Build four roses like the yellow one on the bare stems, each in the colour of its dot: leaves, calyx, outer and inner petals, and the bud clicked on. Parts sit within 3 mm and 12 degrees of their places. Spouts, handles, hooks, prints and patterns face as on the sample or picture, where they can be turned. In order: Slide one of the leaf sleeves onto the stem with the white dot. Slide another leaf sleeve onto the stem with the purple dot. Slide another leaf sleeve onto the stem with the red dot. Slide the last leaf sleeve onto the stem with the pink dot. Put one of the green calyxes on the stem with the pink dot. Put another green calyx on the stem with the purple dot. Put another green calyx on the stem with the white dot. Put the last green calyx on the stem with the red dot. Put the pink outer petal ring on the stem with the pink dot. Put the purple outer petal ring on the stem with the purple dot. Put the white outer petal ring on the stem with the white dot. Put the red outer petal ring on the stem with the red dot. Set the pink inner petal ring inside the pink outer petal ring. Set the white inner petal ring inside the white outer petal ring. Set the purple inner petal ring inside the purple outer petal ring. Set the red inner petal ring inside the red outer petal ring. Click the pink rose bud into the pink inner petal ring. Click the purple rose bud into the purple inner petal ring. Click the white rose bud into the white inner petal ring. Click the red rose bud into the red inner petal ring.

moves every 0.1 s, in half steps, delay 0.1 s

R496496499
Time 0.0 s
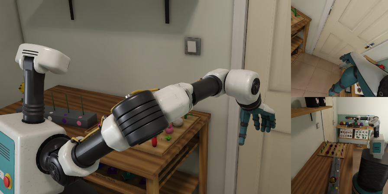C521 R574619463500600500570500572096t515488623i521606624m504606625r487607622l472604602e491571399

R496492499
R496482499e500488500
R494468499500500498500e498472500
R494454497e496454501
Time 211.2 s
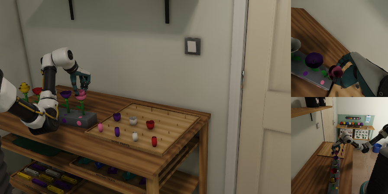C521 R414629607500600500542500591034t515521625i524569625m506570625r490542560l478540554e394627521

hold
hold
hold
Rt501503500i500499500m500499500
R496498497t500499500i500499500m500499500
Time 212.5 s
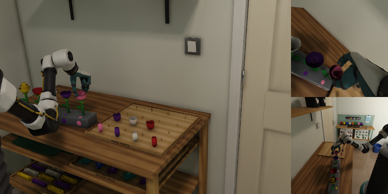C521 R413630607500600500542500591052t515513625i524580626m506581625r490540564l479539558e394628520

R502460498l500500501
R509454497r500500501
R524464492
R543488487500502500500
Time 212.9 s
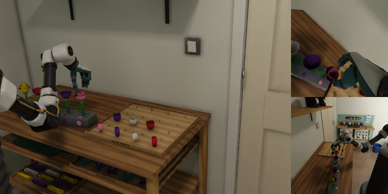C521 R416622607500600500542500591050t515514625i524580626m506580625r490540566l479539559e396624523

R564514482
R582532479500504500500
R593542477500506500500
R597544475500508500500
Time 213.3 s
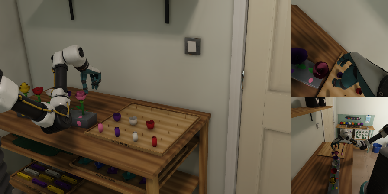C521 R429627604500600500544500590050t515514625i524580626m506580625r490540566l479539559e407625518

R599546476500508500500
R599544476500508498500
R599544476500508498500
R599542476502508500500
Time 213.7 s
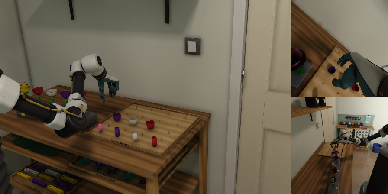C521 R450637599500600499549500587050t515514625i524580626m506580625r490540566l479539559e423623507

R597542475502508500500
R591542475500508498500
R574542480
R553544484
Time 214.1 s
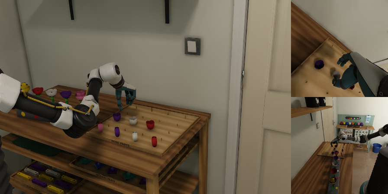C521 R471648595500600499554500584050t515514625i524580626m506580625r490540566l479539559e434618499

R530538491502502500500
R513528494
R502514498
hold
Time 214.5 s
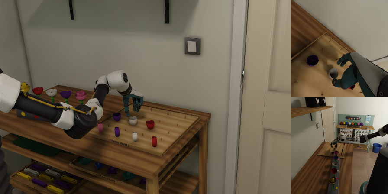C521 R475654594500600500554500584050t515514625i524580626m506580625r490540566l479539559e434618498

hold
hold
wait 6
R498508498
R498522498
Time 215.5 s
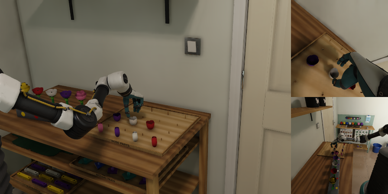C521 R475655594500600500554500584050t515514625i524580626m506580625r490540566l479539559e434619498

R498530498
R498526498
R498518498
R498510498
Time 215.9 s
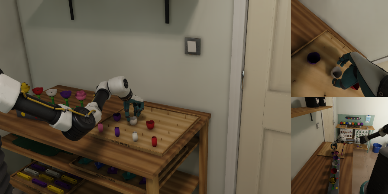C521 R476661594500600500554500584050t515514625i524580626m506580625r490540566l479539559e432620498

R498502498
hold
hold
Rt500505500i500495500m500495500
hold
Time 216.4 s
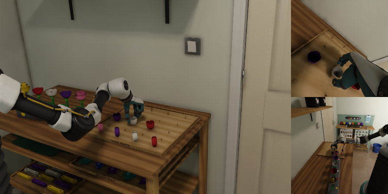C521 R476662594500600500554500584050t515515625i524579626m506580625r490540566l479539559e431621498

Ri500494500m500495500
Rt500505500i500494500m500495500
Rt500505500i500494500m500495500
Rt500505500i500494500m500495500
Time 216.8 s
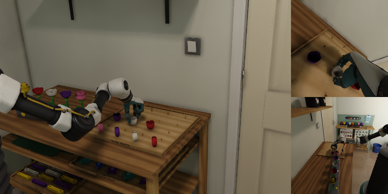C521 R476662594500600500554500584037t515521625i524572626m506573625r490540566l479539559e431621498

Rt500501500i500494500m500495500
Rt500505499i500498499m500499499
Rt500507498i499498499m500499499r500501498l500501498
Ri499499499r500500497l501500497
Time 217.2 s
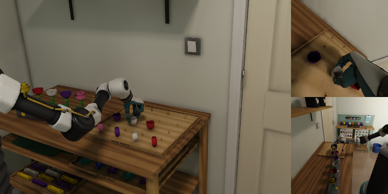C521 R476662594500600500554500584034t515521625i524569626m506571625r490540566l479539559e431621498

R498488498t501508498i499496499m500496499l501500497
R498474498t501507499r500500497l500500498
R494452499
R488432500l500501498
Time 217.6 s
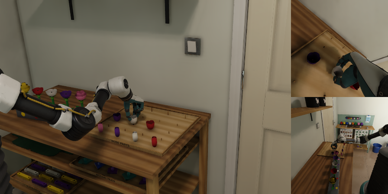C521 R476659594500600500554500584033t515522624i524569625m506571625r490540562l479539556e432620498

R470420507t500507499r499501498
R449418514500498500500
R426422520
R415426524498496500500
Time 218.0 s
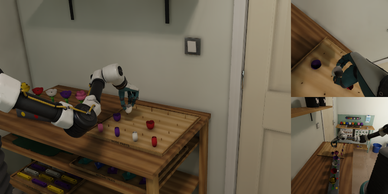C521 R469644596500600500554499584033t515522624i524569625m506571625r490541560l479540554e433618500

R411426526
R411426526500496500500
R409424525500496500500
R411426524500496500500
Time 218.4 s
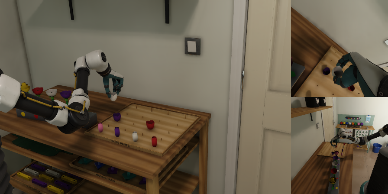C521 R451630601501600500552500586033t515522624i524569625m506571625r490541560l479540554e425619509

R411430526500496500500
R409436525500494500500
R402450528500494500500
R394470529500496500500
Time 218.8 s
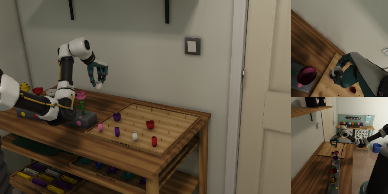C521 R433617607501600500549499587033t515522624i524569625m506571625r490541560l479540554e411618522

R390488530500496500500
R387496532500496500500
R387496532500494500500
R387496532
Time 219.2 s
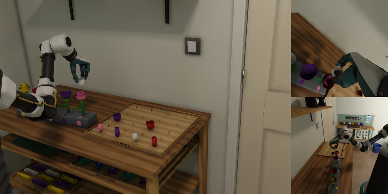C521 R411615613501600500546500589033t515522624i524569625m506571625r490541560l479540554e391618531

R388498530500496500500
R388500530500496500500
R392502531500496500500
R402502528
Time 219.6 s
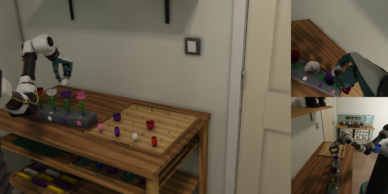C521 R388615620501600500544500590033t515522624i524569625m506571625r490541560l479540554e372614534

R417508523502498500500
R439518514502498500500
R462526508
R481524503
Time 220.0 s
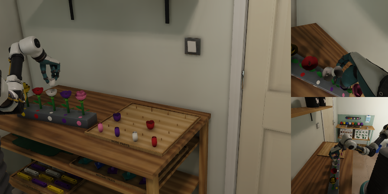C521 R373619625501600500542500591033t515522624i524569625m506571625r490541560l479540554e359612534

R492514501
R496506497
hold
hold
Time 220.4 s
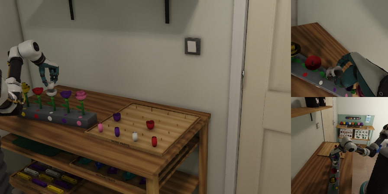C521 R372622625501600500542500591033t515522624i524569625m506571625r490541560l479540554e358612533

R498494498
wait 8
R498498498
R496502497
R496504499
R496506499
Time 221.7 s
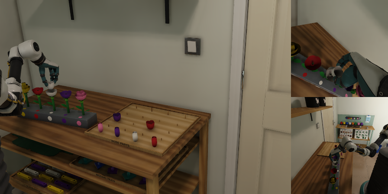C521 R372622625500600500542500591033t515522624i524569625m506571625r490541560l479540554e358613533

R498506498
R499508496
R498506498
R498506498
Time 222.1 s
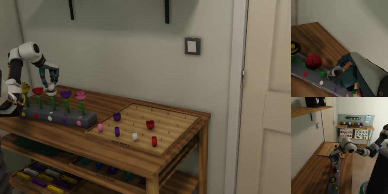C521 R372624625500600500542500591033t515522624i524569625m506571625r490541560l479540554e358614533

R498508498
R498508498
R498506498
R498506498
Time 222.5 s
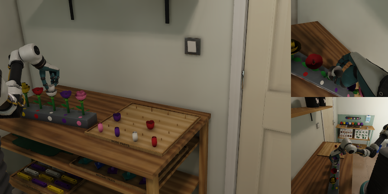C521 R372626625500600500542500591033t515522624i524569625m506571625r490541560l479540554e358615532

R498508498
R498508498
R498506498
R498506498
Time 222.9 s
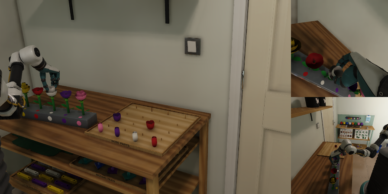C521 R372629625500600500542500591033t515522624i524569625m506571625r490541560l479540554e359616531

R498506498
hold
R498496498
hold
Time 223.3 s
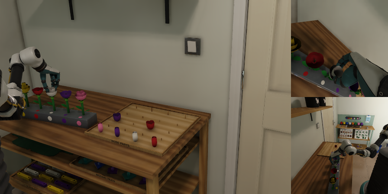C521 R372630625500600500542499591033t515522624i524569625m506571625r490541560l479540554e359616531

hold
hold
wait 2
Rt499506499i500497500
R496498497t500503500i500499500m500498500
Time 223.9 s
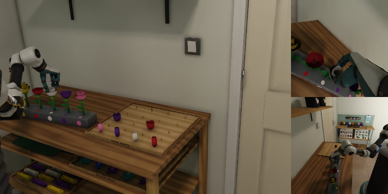C521 R372630625500600500542500591033t515522624i524569625m506571625r490541560l479540554e359616531

Rt500499500i500501500m500501500
Rt500497500i500503500m500503500
Rt500496500i500505500m500505500
Rt500492500i500510500m500509500r500500502l500500502
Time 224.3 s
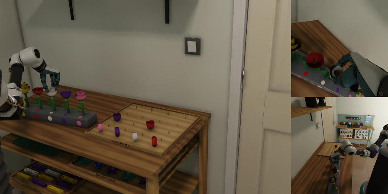C521 R372630625500600500542500591037t515520625i524571626m506572625r490541560l479540554e359616531

Rm500507500r500499503l500499503
Rt500496500i500505500m500505500r500498503l501498503
Rm500501500r500499503l501499503
Rt500501500m500499500
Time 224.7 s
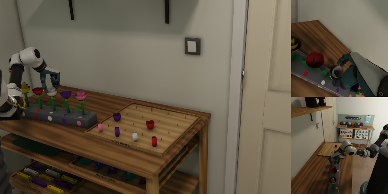C521 R372630625500600500542500591052t515513625i524580626m506580625r490540563l478539557e359616531

Rm500499500r500500502
R498486498r500500502l500500501
R498470498
R507454495
R515446492
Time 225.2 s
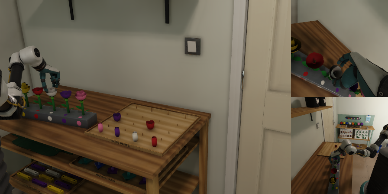C521 R372628625500600500542499591050t515514625i524580626m506579625r490540566l479539559e359615532

R540456488
R566476482500502500500
R593492477498504500500
R606498473500504500500
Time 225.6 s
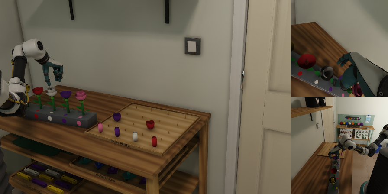C521 R380620623501600500543499590050t515514625i524580626m506579625r490540566l479539560e364614534

R614498472500504500500
R614498470500504500500
R614498470500506500500
R612500472500506500500
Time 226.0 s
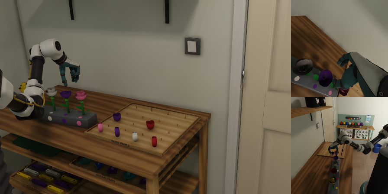C521 R402620619500600500545500589050t515514625i524580626m506579625r490540566l479539560e380618532

R610502473500506500500
R608504473500506498500
R598522474500506498500
R585544477500506500500
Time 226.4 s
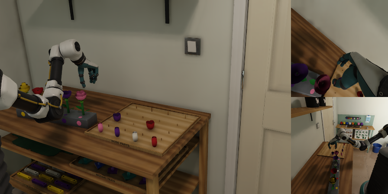C521 R425622613500600500549500587050t515514625i524580626m506579625r490540566l479539560e399618528

R577566478500506500500
R574578480
R572584481500504500500
R566580482500504500500
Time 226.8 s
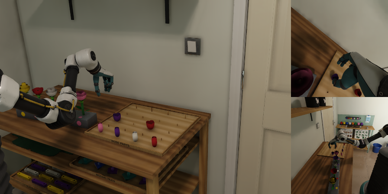C521 R442634610500600500552500585050t515514625i524580626m506579625r490540566l479539560e412621519

R551572484
R534562489502502498500
R517544493
R505530495
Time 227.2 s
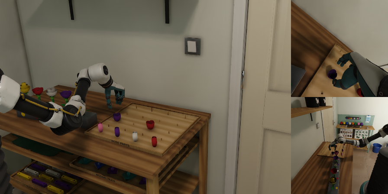C521 R454650607500600500554500584050t515514625i524580626m506579625r490540566l479539560e417623512

R500512498
R498504498
hold
hold
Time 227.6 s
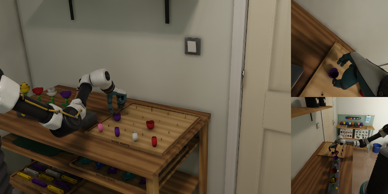C521 R455655607500600500554500584050t515514625i524580626m506579625r490540566l479539560e417624511

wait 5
R498508500
R498520500
R498528500
R498526498
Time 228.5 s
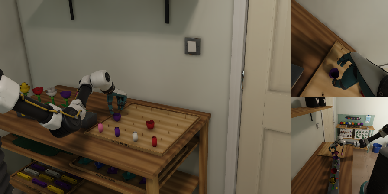C521 R455657607500600500554500584050t515514625i524580626m506579625r490540566l479539560e417625511

R498518498
R499512496
hold
hold
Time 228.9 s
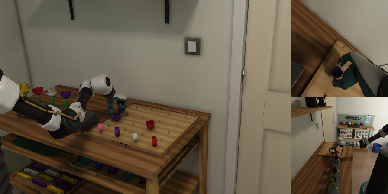C521 R455662607500600500554500584050t515514625i524580626m506579625r490540566l479539560e416626510

hold
Rt500505500i500495500m500495500
hold
Rt500505500i500495500m500495500
Rt500504500i500494500m500495500
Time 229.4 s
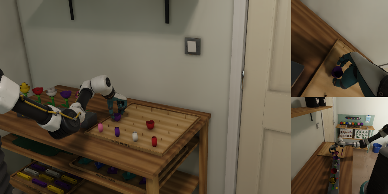C521 R455662607500600500554500584044t515517625i524576626m506576625r490540566l479539560e416626510

Rt500504500i500494500m500495500
Rt500504500i500494500m500495500
Rt500501500i500494500m500495500
Rt500502500i500498500m500499500
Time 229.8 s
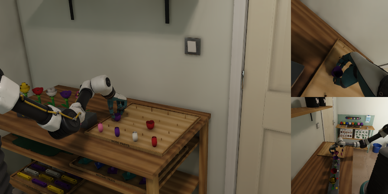C521 R455662607500600500554500584034t515521625i524570626m506570626r490540566l479539560e416626511

Rt501507499i499498499m500498499r500501498l500501499
Rr500500497l501500497
R498494498t501509498i499496499m500497499
R498482498m500496499r500500497l501500497
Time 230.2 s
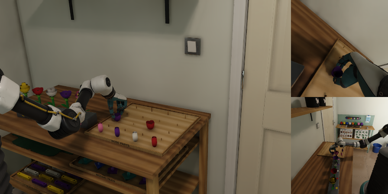C521 R455662607500600500554500584033t515521625i524569626m506570625r490540564l478539558e416626511

R496464499t500507499
R494438499r500501498l500501498
R486418500
R469404503500498500500
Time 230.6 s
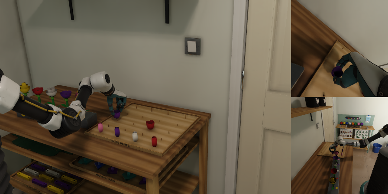C521 R455656607500600500554500584033t515521625i524569626m506570625r490540561l479539555e417625511

R450402506r500501499
R440400508500496500500
R436400508498496500500
R436402508498494500500
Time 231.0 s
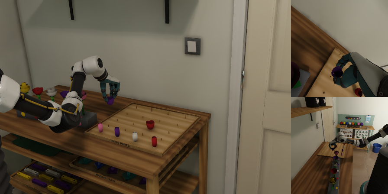C521 R445635609501600501552499585033t515521625i524569626m506570625r490541560l479540555e413621518

R436404508
R434420507500494500500
R426440508
R413466510500494500500
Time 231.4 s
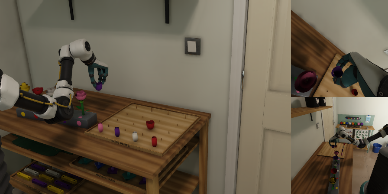C521 R434619610501600500550499587033t515521625i524569626m506570625r490541560l479540555e407617525

R396482513
R388494514500494500500
R386496516
R394500513500496500500
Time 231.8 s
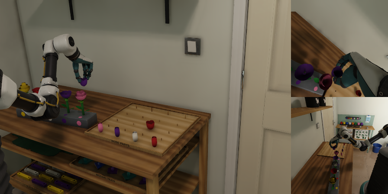C521 R414615613501600500547499588033t515521625i524569626m506570625r490541560l479540555e391617531

R407504511
R430516509500498502500
R452526506500498502500
R473528502
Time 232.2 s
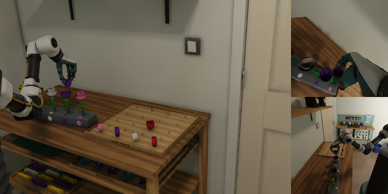C521 R396617616501600500545500589033t515521625i524569626m506570625r490541560l479540555e375618532

R488520498
R496510497
hold
hold
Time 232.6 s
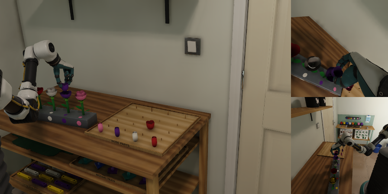C521 R392622616500600500545500590033t515521625i524569626m506570625r490541560l479540555e373620531

hold
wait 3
Rt499507498
hold
hold
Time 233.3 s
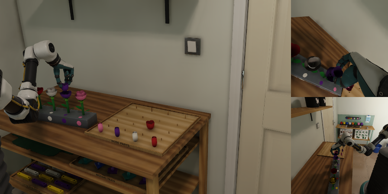C521 R392622616500600500545500590033t514521624i524569626m506570625r490541560l479540555e373620531

hold
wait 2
R498498498
R498500498
R498504498
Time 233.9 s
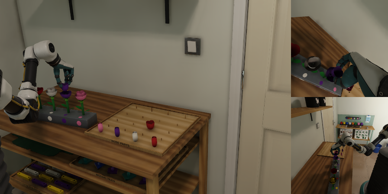C521 R393622616500600500545500590033t514521624i524568626m506570625r490541560l479540555e373620531

R498508498
R498508498t501507499i500497499
R498508498
R498508498
